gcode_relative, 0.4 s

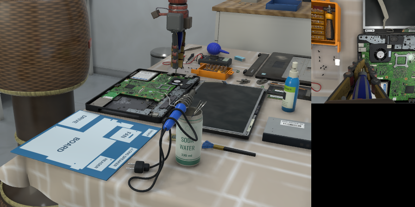R 521 -136 63, 0 0 -100, -37 -93 0, 11. Base. Camera 416 -1443 457, 2 92 -39, 100 -2 1

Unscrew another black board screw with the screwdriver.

G91 G1 X0.4 Y1.5 Z0.0 A0.0 B-0.1 C47.7 S1.4
